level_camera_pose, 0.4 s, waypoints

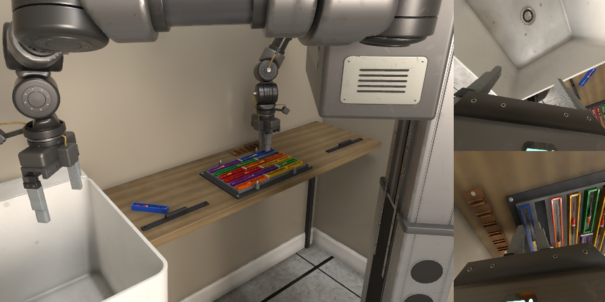R 133 562 1300, 0 100 0, 60 0 -80, 21. L -329 372 624, 0 100 0, 13 0 99, 110. Base. Camera 597, -1 41 91, 100 2 0
R533640575500600500560500420021 L418593406500600500513500599110 B500500500

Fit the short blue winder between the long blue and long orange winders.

R521636563500600500581500442021
